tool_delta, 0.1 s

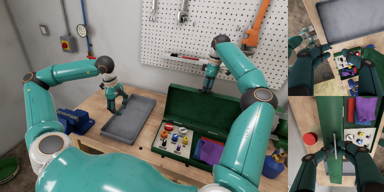R 336 383 665, 2 100 5, -36 5 -93, 5, tips 0 -11 145, 12 10 146, -12 11 145. L -88 455 570, 21 97 9, 57 -20 79, 26, tips 0 22 145, 12 -21 147, -12 -21 146. Base. Camera 665, 3 55 83, 100 -5 0

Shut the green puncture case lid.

R500506499501500500499t500501499i500500500m500500500 L500500500t500500500i500499500m500499500 B500500500
